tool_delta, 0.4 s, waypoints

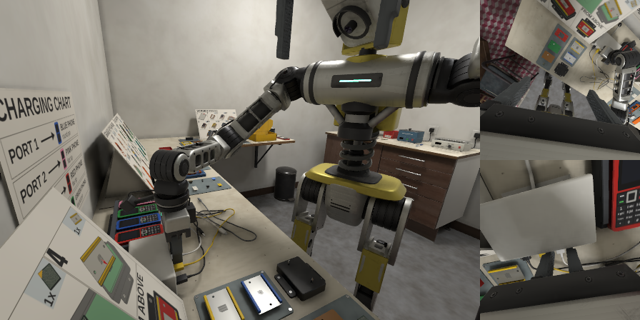R -137 341 407, 0 100 0, -44 0 90, 23. L 104 -67 294, 0 100 0, -73 0 68, 110. Base. Camera 380, 1 28 96, 100 -2 0

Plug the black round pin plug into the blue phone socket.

R497503478500500492499 L500500500 B500500500
